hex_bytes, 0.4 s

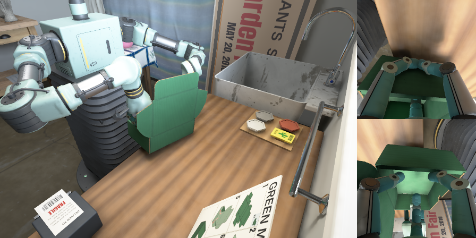R -122 474 602, 13 98 16, -32 -11 94, 51, tips 0 -34 146, 29 17 147, -29 17 147. L 14 561 737, -16 97 -20, 98 13 -14, 4, tips 0 9 144, 6 2 142, -11 -8 143. Base. Camera 1362, 0 60 80, 100 0 0

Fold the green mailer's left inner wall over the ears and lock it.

9837A874988187E8F68BF8007B880185E82B8057BB8268016B9A147FE81780987AD2F8008008007F180A7FC7FF81A802800800800
